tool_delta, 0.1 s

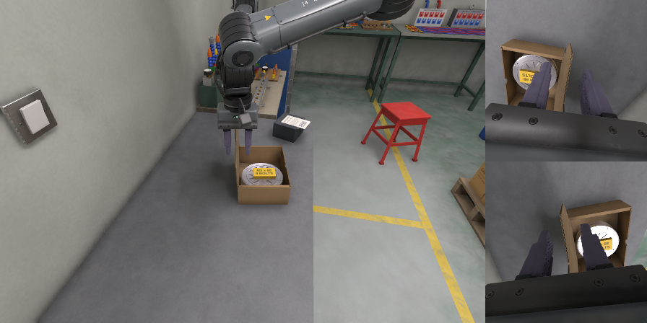R -13 402 886, 0 100 0, 100 0 1, 40. L -11 403 566, 1 100 -1, -100 1 -1, 40. Base. Camera 671, 0 62 78, 100 0 0

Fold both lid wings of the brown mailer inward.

R500500506500500501500 L500500506500500499500 B500500500
